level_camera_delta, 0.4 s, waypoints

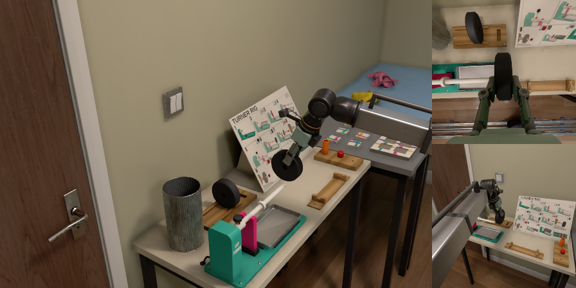R 208 699 1270, -33 91 26, 61 0 79, 30. Camera 915, -2 45 89, 100 5 0

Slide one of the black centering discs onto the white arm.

R503549478500500500490
